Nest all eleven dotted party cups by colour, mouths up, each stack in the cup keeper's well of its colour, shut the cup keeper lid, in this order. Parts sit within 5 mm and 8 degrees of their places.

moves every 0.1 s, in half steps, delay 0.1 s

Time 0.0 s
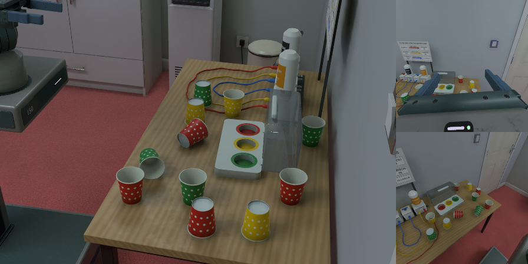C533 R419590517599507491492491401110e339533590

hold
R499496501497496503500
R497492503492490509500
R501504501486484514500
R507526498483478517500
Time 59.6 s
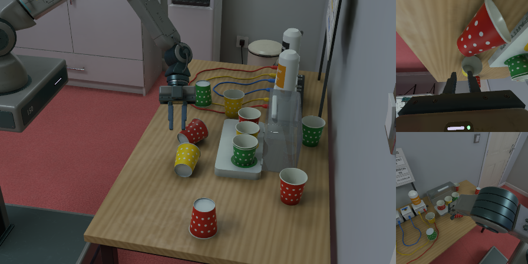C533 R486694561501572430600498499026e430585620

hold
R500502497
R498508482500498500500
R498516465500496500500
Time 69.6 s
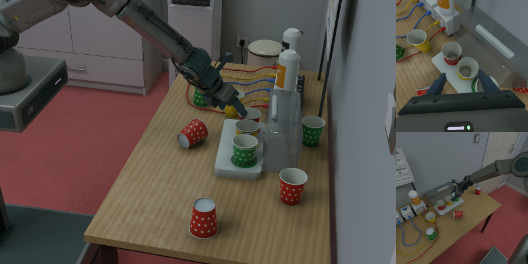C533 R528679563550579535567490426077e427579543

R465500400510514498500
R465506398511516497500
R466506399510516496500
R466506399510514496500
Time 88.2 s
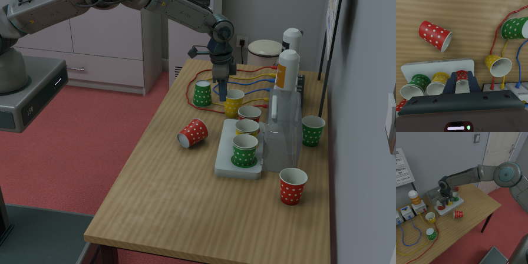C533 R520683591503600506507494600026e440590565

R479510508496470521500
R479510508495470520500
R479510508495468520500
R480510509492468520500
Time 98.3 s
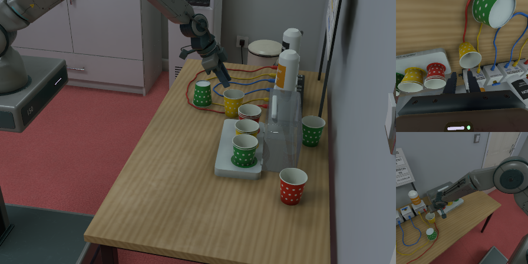C533 R527682614548587505516485598025e434575587

R517546500
R517548502
R517546502
R513538504
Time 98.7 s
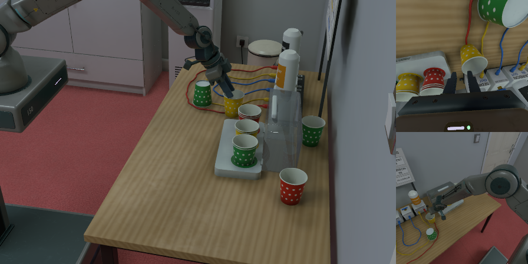C533 R530692614548587505516485598025e438583588

R509524503
R504510501
hold
hold
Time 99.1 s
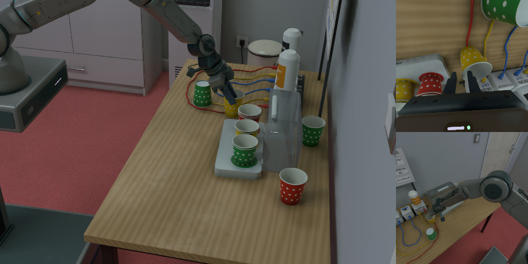C533 R532698615548587505516485598025e441588590

R500500500500500500475
hold
hold
hold
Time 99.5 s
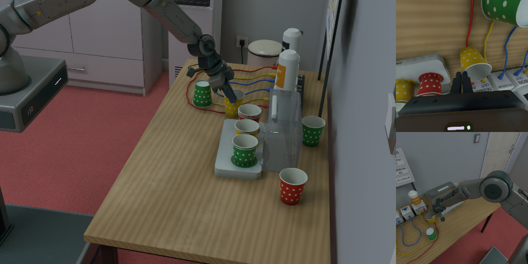C533 R532698615548587505516485598004e441588590

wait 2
R500466497500506500500
R498430493500514500500
R498402482500522500500
R499400463501530501500
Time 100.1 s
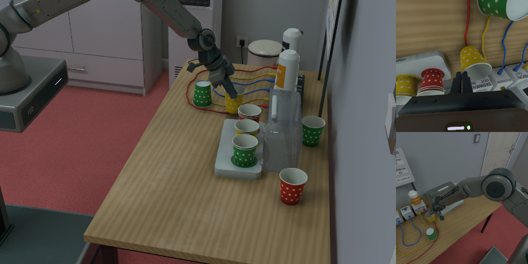C533 R532691614549587503520485597004e438584590

R500408442500536503500
R498420421499538501500
R499440405500536500500e480466478
R497460393500536500500e488478472
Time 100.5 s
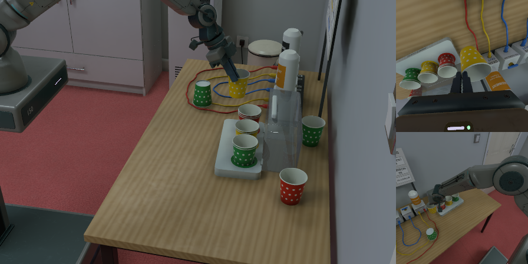C533 R532672603547588491543485589004e432572590

R499478385499536499500e494490475
R499490385497536497500
R501504385497536497500
R503516390499536499500
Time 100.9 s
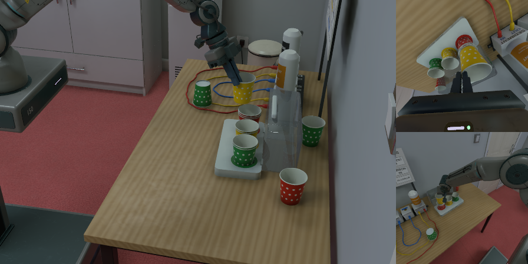C533 R532666579544587479565485575003e430570584

R506526412499528499500
R507528443499516499500
R504520473497508500500
hold
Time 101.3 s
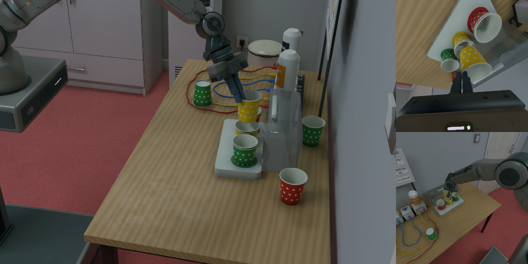C533 R534671560540586469579485560003e434575581

R500500500500500500500
hold
hold
R500518500
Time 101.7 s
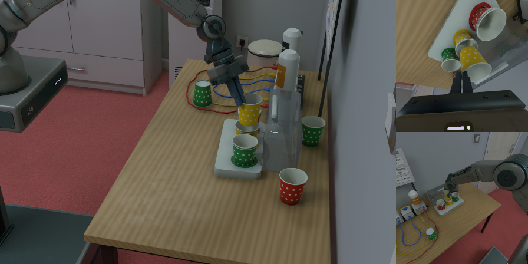C533 R534671559539586468579486559003e434575581

R500536500
R500552500500500503500
R500556500
R499558501
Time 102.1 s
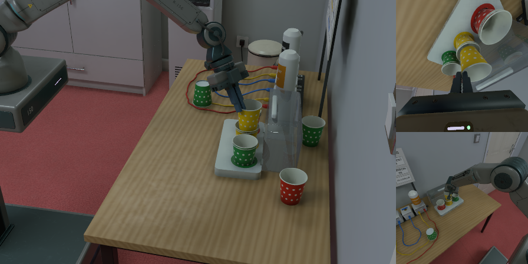C533 R534678559539587468579486559003e436579582

R499554501
R500542500
R500528497500500500513
R500514500
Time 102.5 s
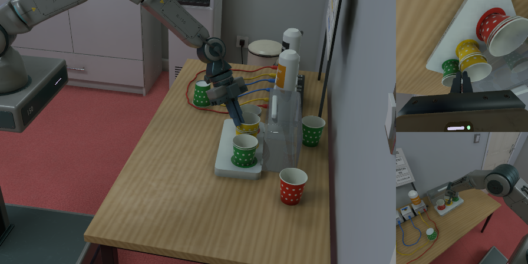C533 R534689560538587468579487559003e440585583

hold
hold
hold
hold
R493470502503502503500
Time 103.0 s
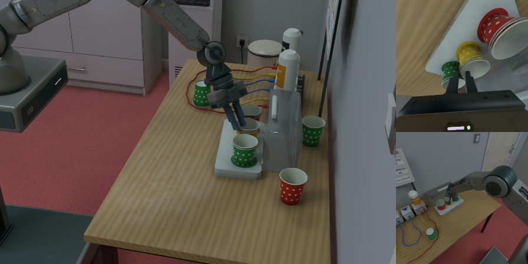C533 R534691560538587468580487559016e440587583

R485444507507504504527
R477438525516506510500
R471452545524510518540
R473466560529512522525
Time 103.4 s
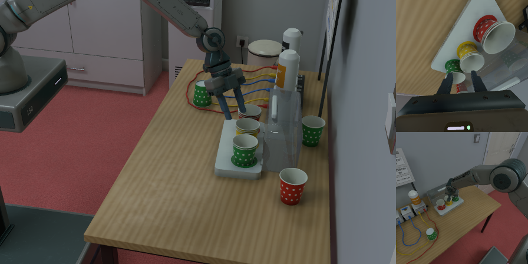C533 R529680565530592476583487554064e436578579

R472480570530512520514e498496473
R474492577530512520500
R476500577530512520500
R476504580532510519500
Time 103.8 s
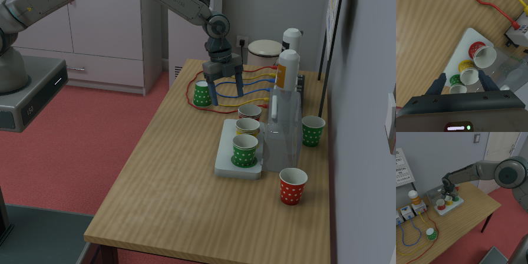C533 R524677578516598492589489545078e436578575

R478506578533512518500
R478508578533512518500
R478510581533510518500
R478510581534510516500
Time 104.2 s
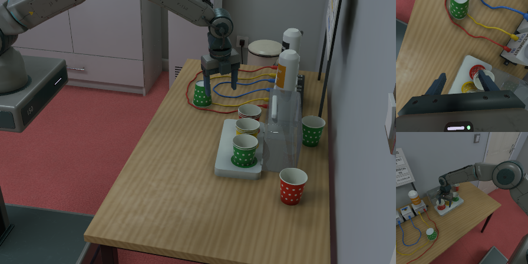C533 R519678595503599515593492535078e438582574

R478512578533510515500
R478512578533510515500
R478514581534510513500
R478514581536510512500
